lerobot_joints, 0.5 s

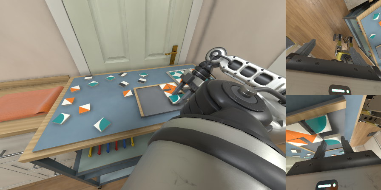R joints 102 146 -92 126 -64 88 -68, 155 -436 66, 36 43 -83, -77 64 0, 47. L joints -8 146 36 74 144 -115 21, 344 299 418, 0 0 -100, 0 -100 0, 110. Torso joints 387. Base. Head -54 41. Camera 90 -68 369, 44 -61 -66, -81 -59 0
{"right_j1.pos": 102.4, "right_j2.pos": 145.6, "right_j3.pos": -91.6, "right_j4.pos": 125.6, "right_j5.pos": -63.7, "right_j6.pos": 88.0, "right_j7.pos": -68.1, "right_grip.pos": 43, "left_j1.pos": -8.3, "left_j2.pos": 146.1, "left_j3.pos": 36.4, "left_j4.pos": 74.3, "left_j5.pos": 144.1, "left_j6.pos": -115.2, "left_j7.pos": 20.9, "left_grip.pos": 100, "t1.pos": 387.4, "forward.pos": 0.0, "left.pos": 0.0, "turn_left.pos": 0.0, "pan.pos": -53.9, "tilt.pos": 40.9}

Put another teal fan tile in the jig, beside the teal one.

{"right_j1.pos": 102.6, "right_j2.pos": 146.0, "right_j3.pos": -94.3, "right_j4.pos": 125.4, "right_j5.pos": -65.2, "right_j6.pos": 86.5, "right_j7.pos": -69.3, "right_grip.pos": 38, "left_j1.pos": -8.3, "left_j2.pos": 146.1, "left_j3.pos": 36.4, "left_j4.pos": 74.3, "left_j5.pos": 144.1, "left_j6.pos": -115.2, "left_j7.pos": 20.9, "left_grip.pos": 100, "t1.pos": 387.4, "forward.pos": -0.1, "left.pos": 0.0, "turn_left.pos": 0.0, "pan.pos": -53.9, "tilt.pos": 40.9}
